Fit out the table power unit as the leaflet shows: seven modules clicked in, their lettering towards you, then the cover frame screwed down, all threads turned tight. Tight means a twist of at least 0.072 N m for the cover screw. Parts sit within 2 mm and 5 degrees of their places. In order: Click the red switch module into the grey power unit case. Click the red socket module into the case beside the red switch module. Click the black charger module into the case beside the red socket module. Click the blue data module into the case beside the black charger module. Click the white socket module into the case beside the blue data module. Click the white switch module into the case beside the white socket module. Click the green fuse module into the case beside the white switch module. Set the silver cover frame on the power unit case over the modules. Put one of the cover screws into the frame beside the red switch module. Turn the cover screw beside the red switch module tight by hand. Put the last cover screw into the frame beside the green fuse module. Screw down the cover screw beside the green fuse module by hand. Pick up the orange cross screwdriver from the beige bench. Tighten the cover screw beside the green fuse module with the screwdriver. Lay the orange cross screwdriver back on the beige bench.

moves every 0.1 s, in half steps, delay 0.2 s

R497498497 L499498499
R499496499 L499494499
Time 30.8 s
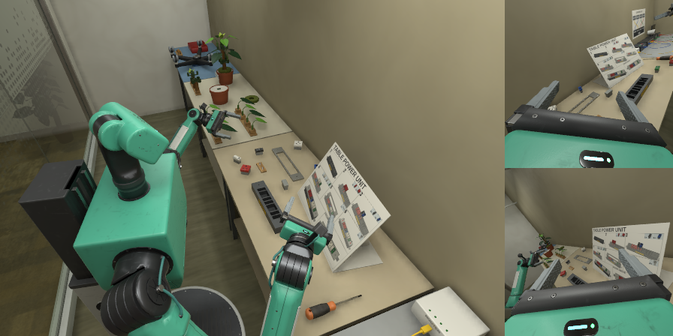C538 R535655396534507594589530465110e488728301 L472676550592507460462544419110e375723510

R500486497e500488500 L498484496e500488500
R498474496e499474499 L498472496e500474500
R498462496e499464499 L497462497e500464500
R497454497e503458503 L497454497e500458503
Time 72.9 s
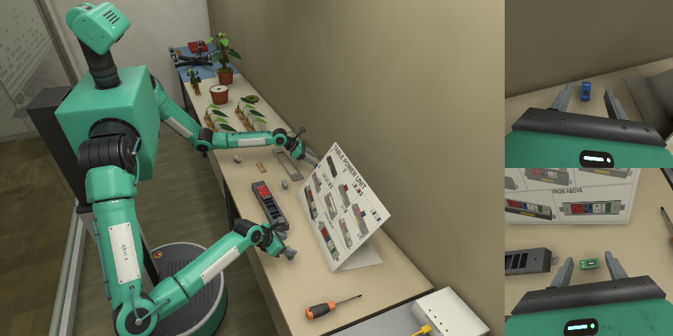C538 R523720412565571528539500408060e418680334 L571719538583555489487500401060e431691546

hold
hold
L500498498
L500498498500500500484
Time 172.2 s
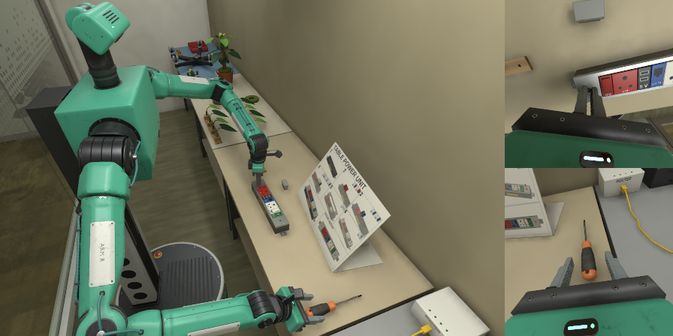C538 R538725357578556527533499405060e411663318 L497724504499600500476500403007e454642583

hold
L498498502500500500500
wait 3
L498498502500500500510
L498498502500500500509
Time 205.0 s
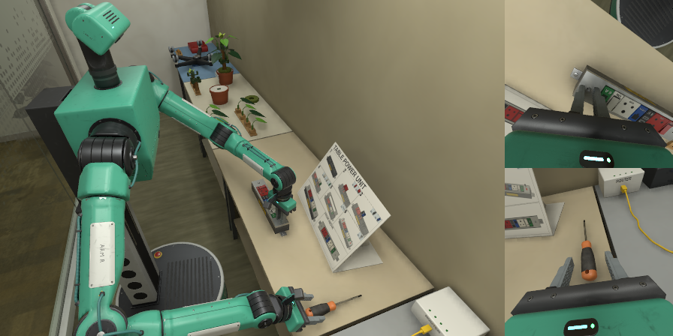C538 R538725357578556527533499405060e411663318 L518724446500600500423500564016e458670518

L498498500502394500500e482518478
L496498502502434500500
hold
L498498502500498498500
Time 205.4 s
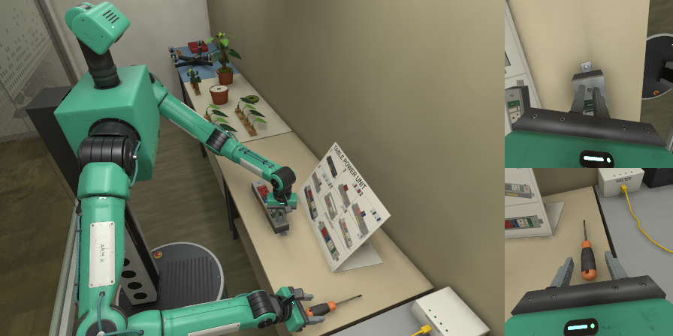C538 R538725357578556527533499405060e411663318 L518724446499600499401499490016e454674515

hold
L498498502500508500484
L498498500498548500500
L502498502498592498500
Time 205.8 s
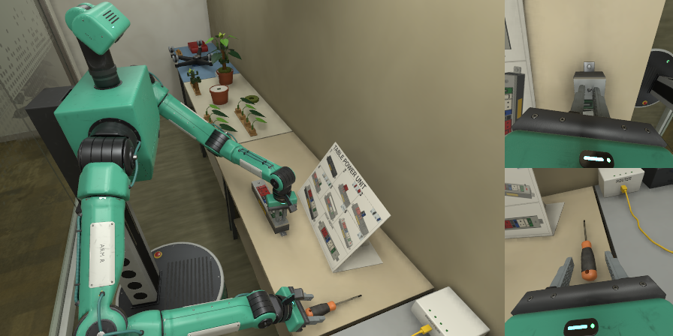C538 R538725357578556527533499405060e411663318 L518724446500600500401500487014e454674515

L500496502498612498500e526470519
L500496502498614500500
L500496502498614500500
L500496502498614500500
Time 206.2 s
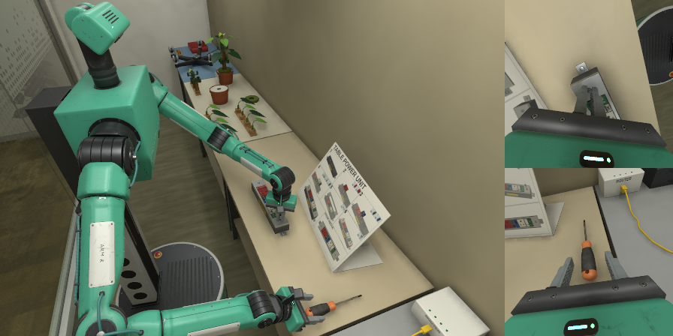C538 R538725357578556527533499405060e411663318 L518724446500600500414500552008e459669519

L498496502498616500500e523470512
L498496502498616500500
L498496502498614500500
L498496504498614500500
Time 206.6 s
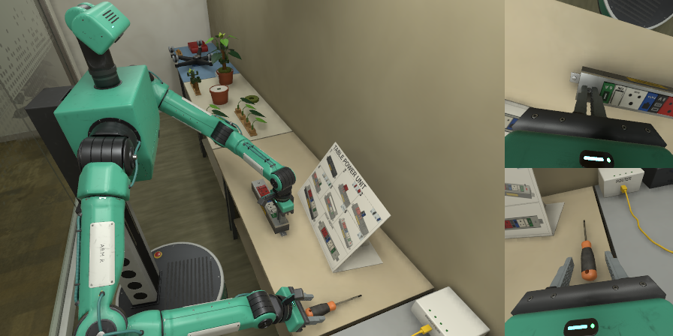C538 R538725357578556527533499405060e410663318 L518724445500600500484500599008e463664521

L498494504498616500500e517470508
L500494504498616500500
L500494504498614500500
L499494506498614498500
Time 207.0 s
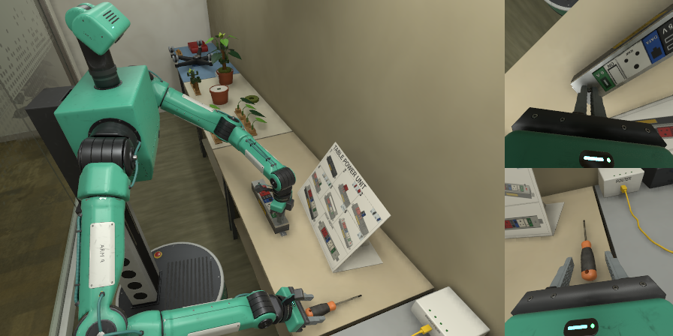C538 R538725357578556527533499405060e410663318 L518724445500600500566501575008e466659523

L499494506498616498500e516472504
L501494506498616498500
L501494506500614498500
L501494506500614498500
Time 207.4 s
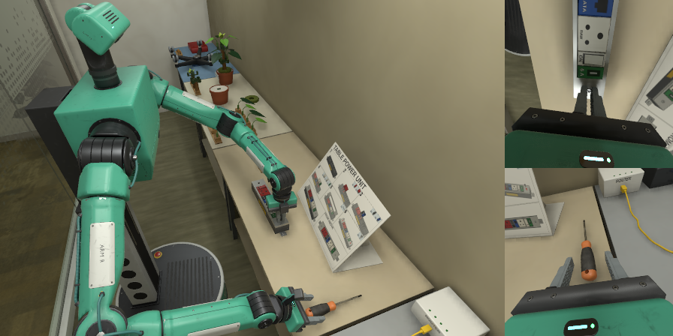C538 R538725357578556527533499405060e410663318 L518724445500600499600500498008e469654524

L503494506498614498500e512474497
L504494504498614498500
L504494504498616496500
L506494505498616496500
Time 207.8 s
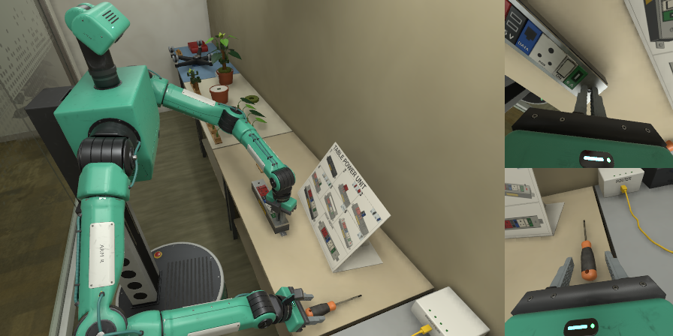C538 R538725357578556527533499405060e411663318 L518725445499600499563500422008e471650524

L506492505498614498500e508478497
L506492503496606498500e510478497
L506492503498566496500
L506492503498524496500
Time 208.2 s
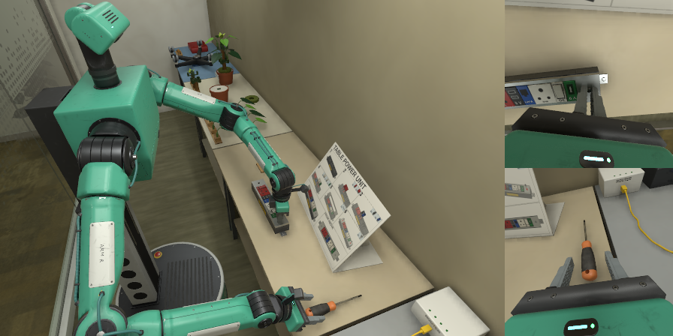C538 R538725357578556527533499405060e411663318 L517725446498600500482500402008e472646524

hold
hold
L498498502500500500500
hold
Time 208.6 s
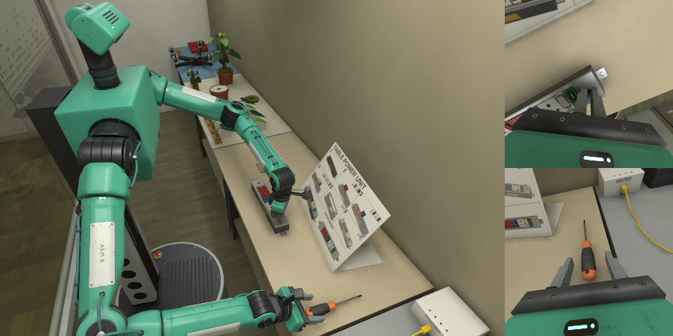C538 R538725357578556527533499405060e411663318 L517725446499600500462499407008e473646524

hold
hold
L498498502500500500510
L498498502500500500508
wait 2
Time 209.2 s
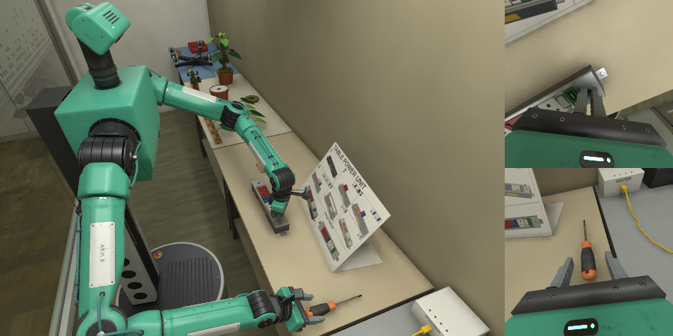C538 R538725357578556527533499405060e411663318 L518725446498600500462499407017e473646524

L498496502
L497480508498492496500
L494462515499482494500
L482460536499462492500
L468470559499438490500
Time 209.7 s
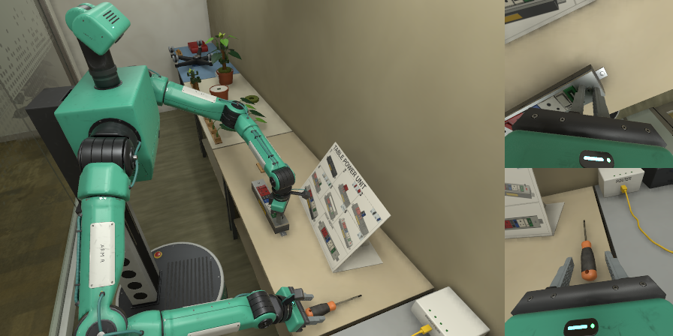C538 R538725357578556527533499405060e410663318 L517722447500600499466500406016e473644528

L460478572499424488500
L456482578501418486500
L451484581503416486500
L451484581507416487500
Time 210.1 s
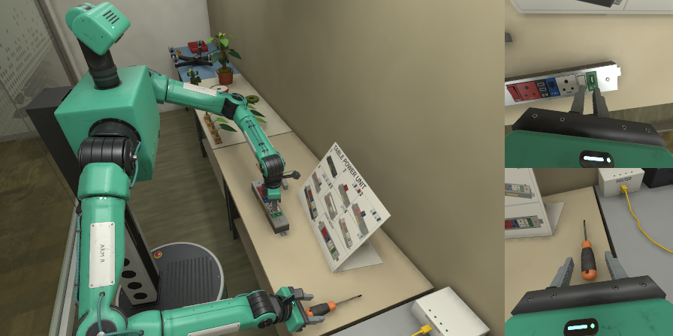C538 R538725358578556527533499406060e410663318 L511716460509600500513499401016e470644547

L451484583509416489500e478506554
L451484583511416491500e479506546
L449484585513416493500
L447484585513414493500
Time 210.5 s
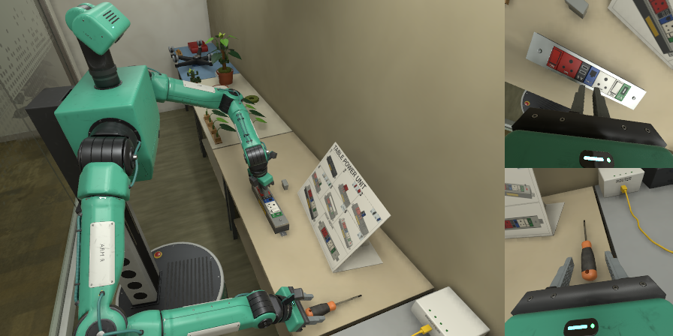C538 R538725357578556527533499406060e411663318 L501712478515598512570498429016e465646561

L443484585515414495500e474512539
L443484583516416500500e490478539
L443484581516416502500e502444540
L443482581516416504500e503424545
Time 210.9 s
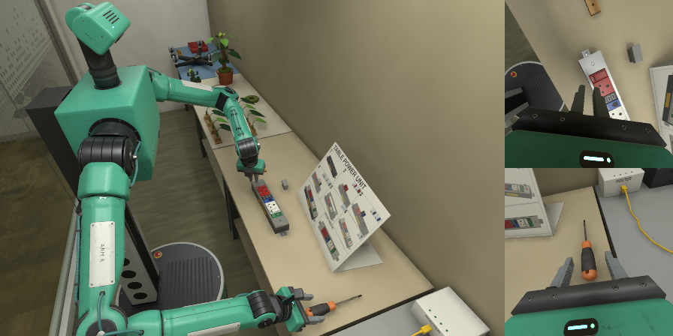C538 R538725357578556527533499406060e411663318 L489709496506596528599498485016e460646571

L441480580515414508500e491440549
L440480578513414509500e476456556
L440482576511416511500e459474564
L440482574511416511500e442488572
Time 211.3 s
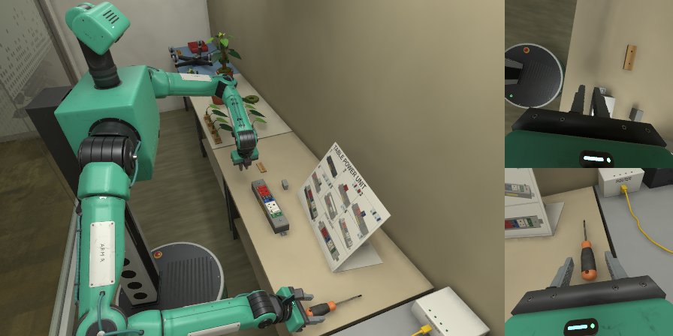C538 R538725357578556527533499406060e411663318 L477706513483592535588499547016e457633583

L440482572509414513500e430494575
L442482570507414515500
L443482568504416517500
L445482567500416516500
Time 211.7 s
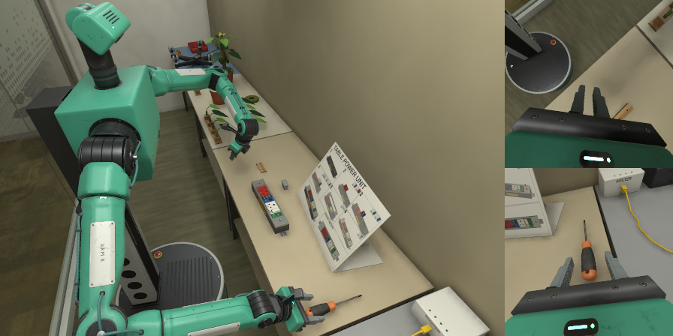C538 R538725357578556527533499406060e411663318 L465702530456588521542499591016e442631600

L447482567498416516500
L449482565496416516500
L451482563495418514500
L455482566493418513500
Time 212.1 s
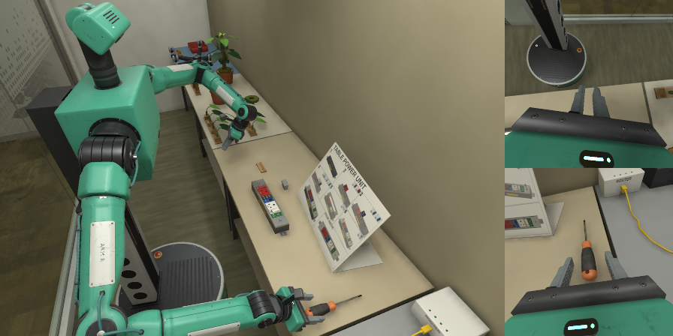C538 R538725358578556527533499406060e411663318 L453698544443581487478501598016e416628616

L457482566491418513500
L459480564489416511500
L461480566487416509500
L463480569487416505500
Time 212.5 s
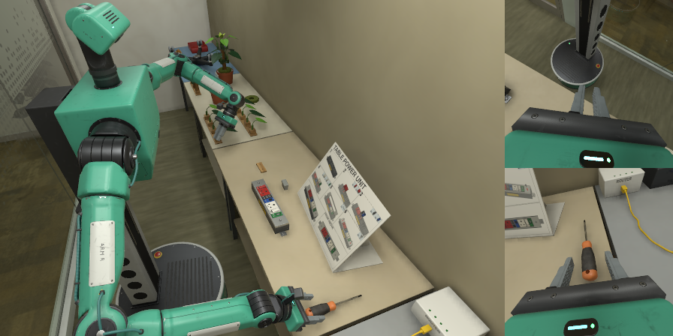C538 R538725358578556527533499406060e411663318 L444695559456574448424501565016e384618624

L464480571486416503500
L466480571484418500500
L470482571486422501500e394444471
L473484570486426499500e401458466
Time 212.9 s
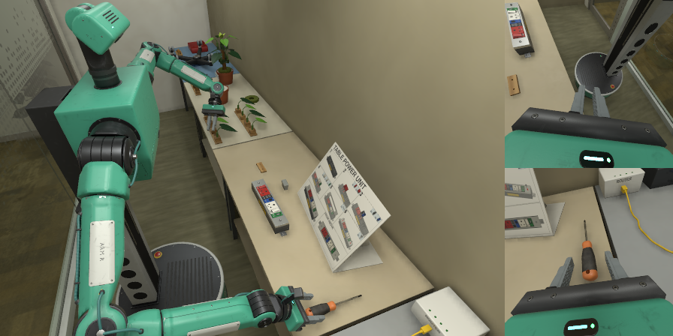C538 R538724358578556527533499406060e411663318 L436690574496565424400502506016e356603622

L476486558488438497500
L482490542492456497500
L490494521496476498500
hold
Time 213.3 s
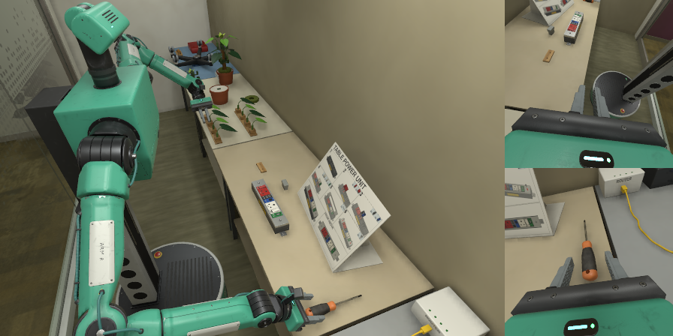C538 R538724358578556527533499405060e411663318 L431687588536558427410500456016e339596615

hold
hold
hold
L498498500
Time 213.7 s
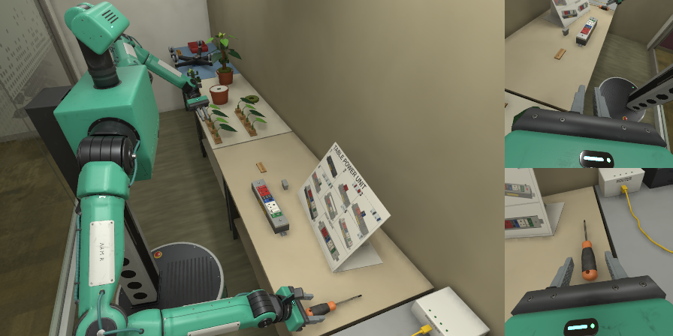C538 R538725358578556527533499405060e411663318 L430687590541556428413501450016e338596615

R500502500
R504512502
R505522507
R507532507502500502500
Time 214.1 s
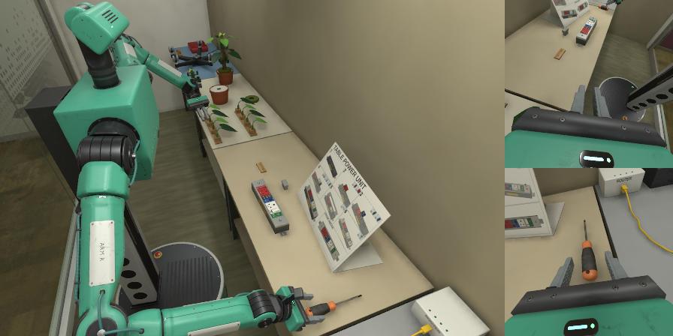C538 R539726358578556527533499406060e412664319 L430687590541556428413501451016e338596615

R509538507
R506532505
R500522502
hold
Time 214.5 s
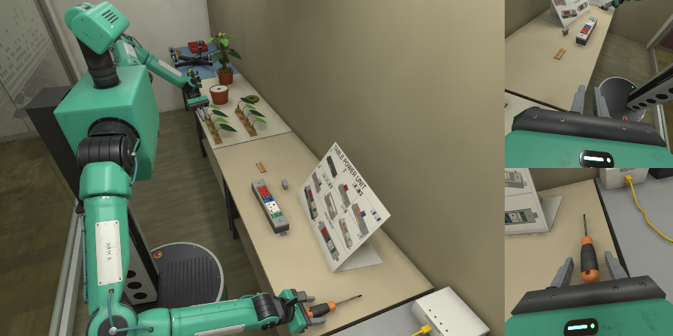C538 R541733360578557527533500406060e415667322 L430687590541557428413501451016e338596615

R498500498
hold
hold
R500498500500500500460
R500498500500500500460
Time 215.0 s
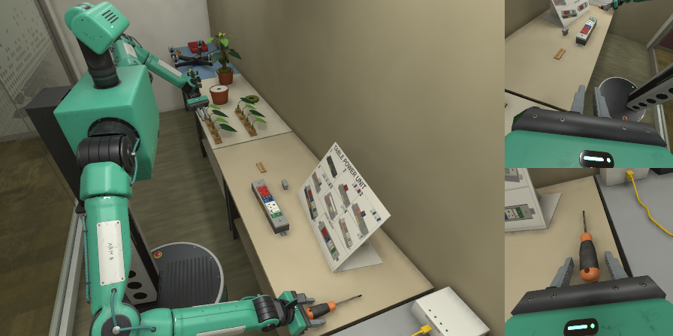C538 R541735360578557527533500406060e415667322 L430687590541556428413501451016e338596615

R498498500500500500460
R498500500500500500467
hold
hold
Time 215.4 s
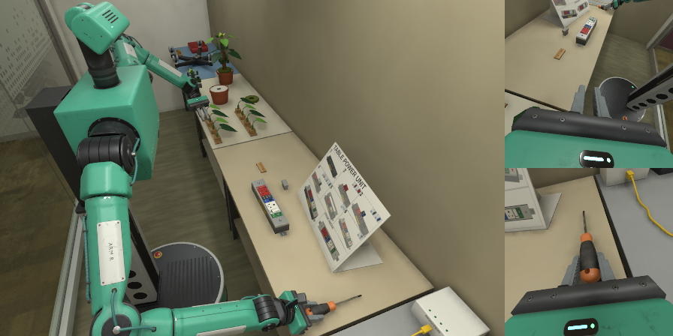C538 R541735360578557527533500406032e415667322 L430687590541556428413501451016e338596615

R498490500
R498470500
R498442500
R496414504498498502500
R488400519497496508500e495462473
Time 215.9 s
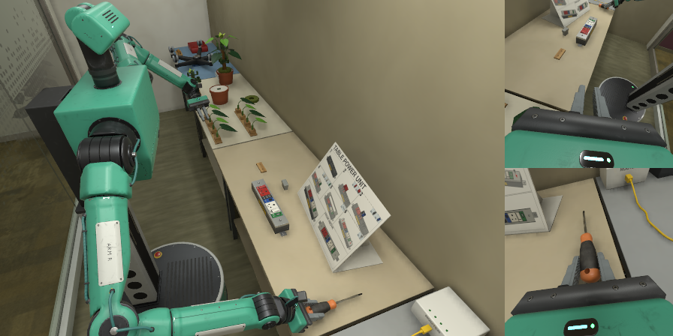C538 R541729360578557527533500405032e414666321 L430687590541557428413501451016e338596615

R475406548492492521500e513456473
R464416575489488531500e534456479
R457424588484486539500
R450430591482484542500
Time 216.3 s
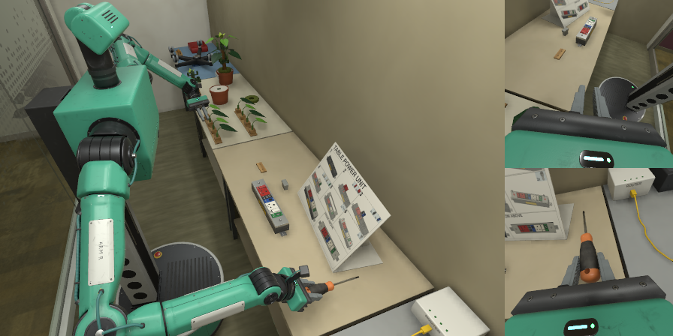C538 R536709369567569527538500407032e416657316 L430687590541556428413501451016e338596615

R450432593480484542500
R454434594480484542500
R464438595478482542500
R477442600475482544500
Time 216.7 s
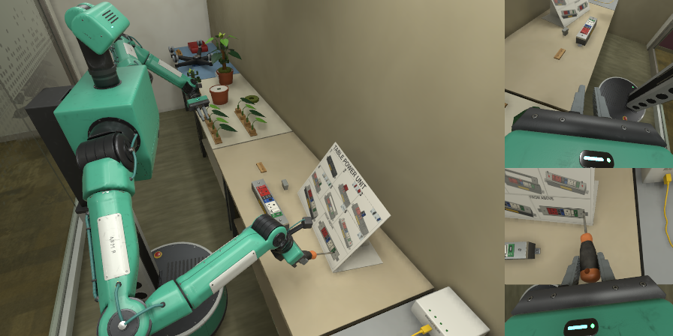C538 R526694389539590520548499412032e433656320 L430687590541557428413501451016e338596615

R497450604473482543500
R517460608471482543500
R535474608470482541500e644470640
R535482606470482537500e632430626
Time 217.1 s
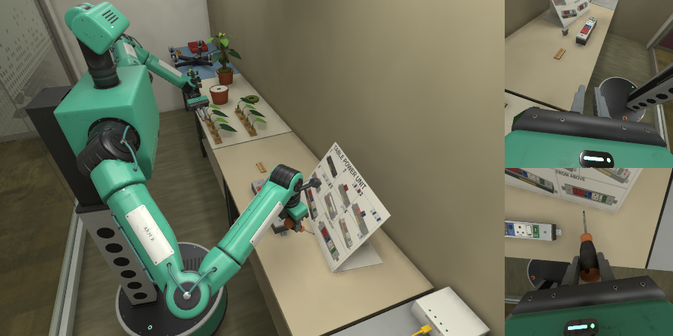C538 R525684411505600504559500419032e464659343 L430687590541557428413501451016e338596615

R510482602470482535500e614396606
R480480596468482535500e596378599
R449478583471486531500e573384590
R432482571473488525500e550404582
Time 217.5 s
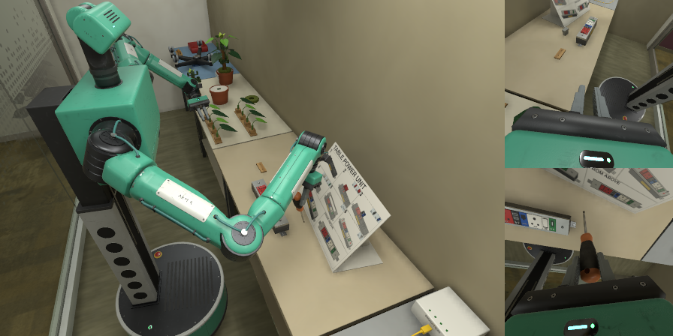C538 R528681434478595478570500428032e489639368 L430687590541556428413501451016e337596614

R443500548480492518500e530436563
R463514528489496513500e515472546
R481512510e506494523
R494504501500498502500e501498508
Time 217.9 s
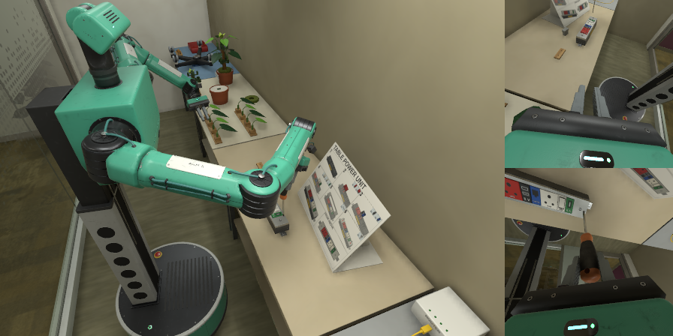C538 R517680446466586461574499433032e497624382 L430687590541556428413501451016e337596614

hold
hold
R496500500
R496504496502500498500
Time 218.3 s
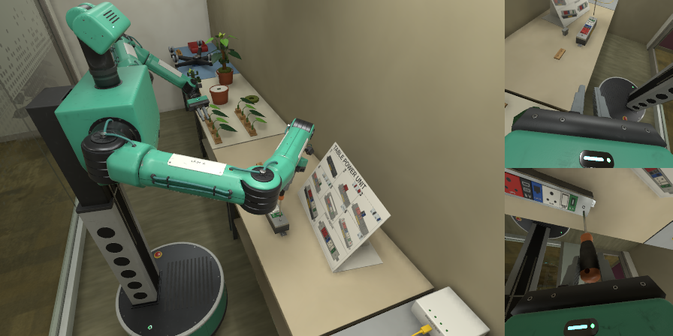C538 R517681446465585461575500434032e497624383 L430687590541556428413501451016e337595614

R497506492e499494492
R497508492502500498500e501486494
R498508498e502490502
R498508500e501498506
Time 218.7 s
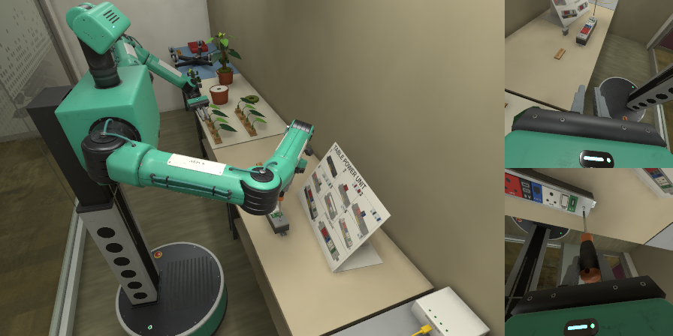C538 R516682445467586462575500434032e497623381 L430687590541556428413501451016e337595614

R498508500e501496506
R498510498e502492504
R498510496e502494504
R498508498e501498506
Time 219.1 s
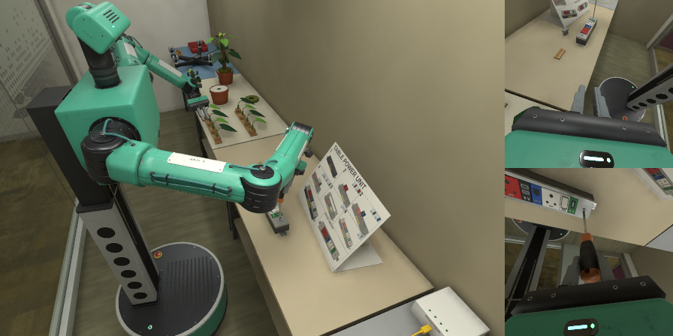C538 R516685445467586462575500434032e497621382 L430687590541556428413501451016e337595614

R498498498e500504502
Re500502500
hold
hold
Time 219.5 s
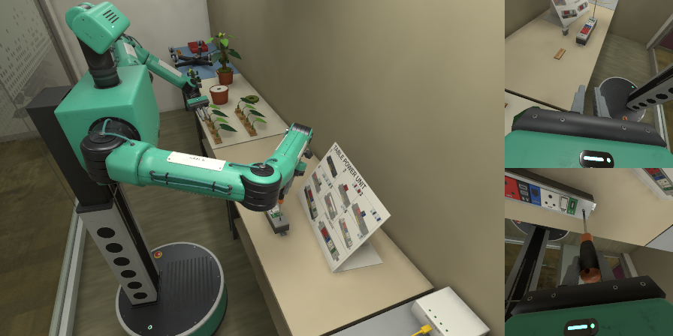C538 R516685445467586462575500434032e497621382 L430687590541556428413501451016e337596614

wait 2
R498498500500502500500
R498500500500512500500
R498504498502526500500
R498506498502534500500
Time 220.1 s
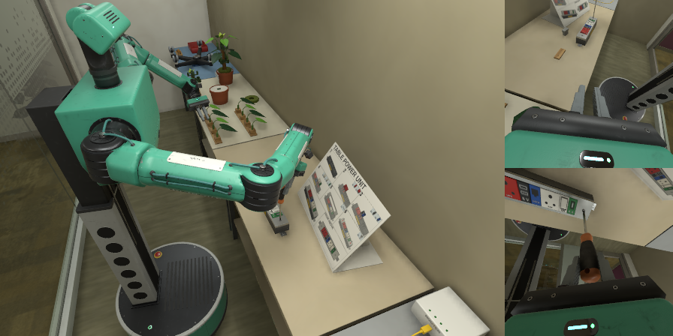C538 R516685445466586462574499432032e497621382 L430687590541556428413501451016e337596614

R498506498502536500500
R498506498502536500500
R498506498502536500500
R496506500500536498500
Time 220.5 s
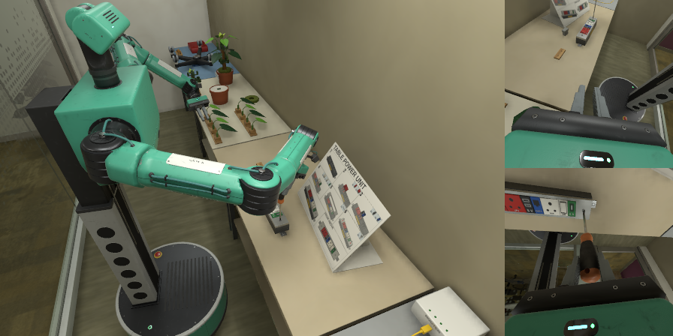C538 R516685446457586472555500416032e496623379 L430687590541556428413501451016e337596614

R496506500500536498500
R496506496502536498500
R500506496502536500500
R500506498500536500500
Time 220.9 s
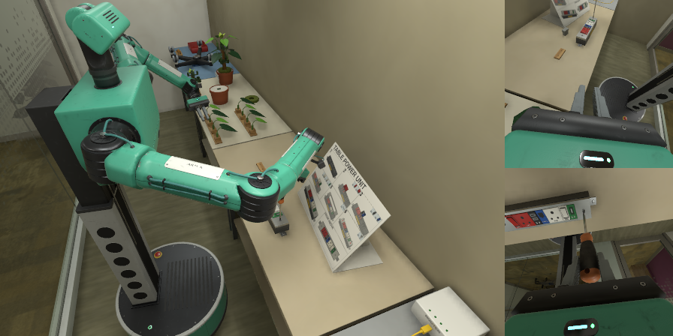C538 R516685446452586484530499405032e495625374 L430687590541556428413501451016e337596614

R496506498500536498500
R496506498500536498500
R496506498500536498500
R500506498500536500500
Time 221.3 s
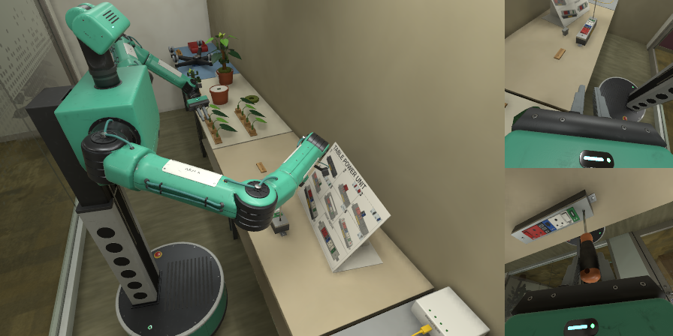C538 R516685446449586498503500400032e493626369 L430687590541556428413501451016e337596614

R500506498500536500500
R496506496500536498500
R496506496500536498500
R500506496500536500500
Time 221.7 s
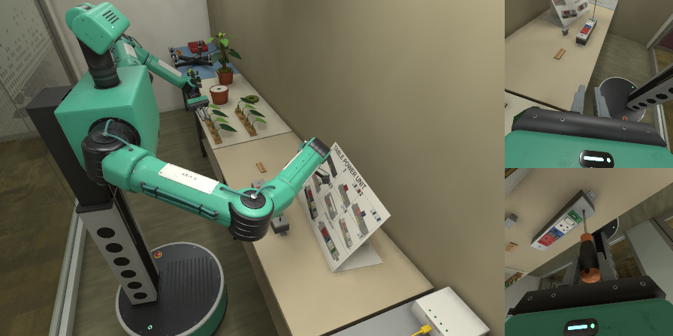C538 R516685446450586512476500403032e490627362 L430687590541556428413501451016e337596614

R500506498498536500500
R500506498498536500500
R496506498498536498500
R496506498498536498500
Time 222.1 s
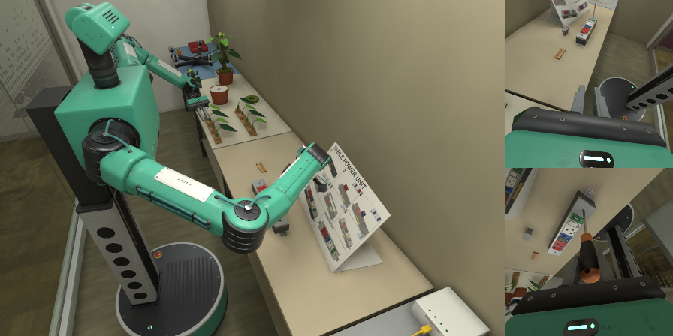C538 R516686446455586525451500413032e487628356 L430687590541556428413501451016e337596614

R498506496498536500500
R499508494500536500500
R498508496498536500500
R498508496498536500500
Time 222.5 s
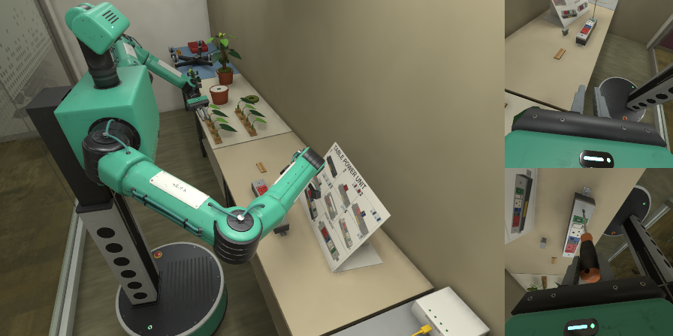C538 R516686446464586537429501429032e483628349 L430687590541556428413501451016e337596614

R498508496498534500500
R500508496498534502500
R500508496498536502500
R498508498496536500500
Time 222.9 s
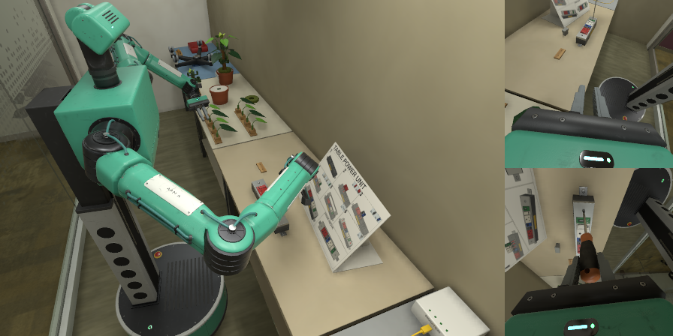C538 R516686446475586545413501450032e479628343 L430687590541556428413501451016e337596614

R497508494498536500500
R497508494498536500500
R499508494498536502500
R498508498496536502500
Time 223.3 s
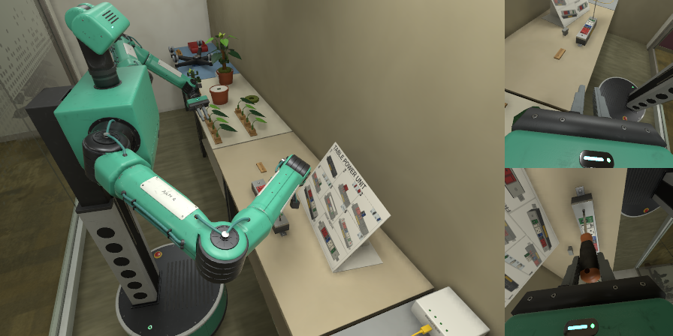C538 R516686446488585551403501476032e475628338 L430687590541556428413501451016e337596614

R498508498496534502500
R499508494498522502500
hold
R499508494498502502500
